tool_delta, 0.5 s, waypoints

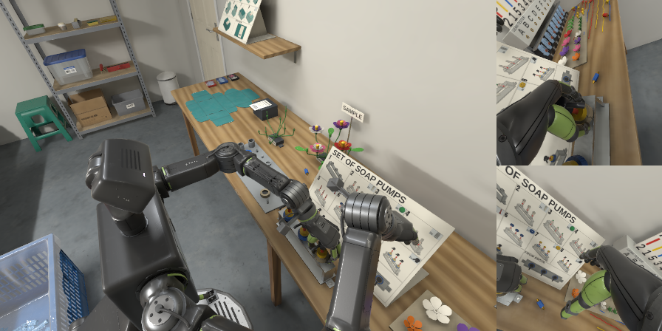R 260 580 366, 0 100 0, 89 0 45, 96, tips 15 -12 123, 21 106 124, 4 106 125, -13 107 122, -28 104 102. L 159 760 453, 1 100 -1, -83 1 56, 34, tips 15 -22 124, 24 -71 125, 6 -70 125, -10 -40 61, -21 -40 55. Base. Camera 849, -6 65 76, 100 9 0

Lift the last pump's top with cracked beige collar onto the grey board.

R500500500499499500500 L500500472502500500486t503471491i498516496m500514495r500499496l500498496 B500500500
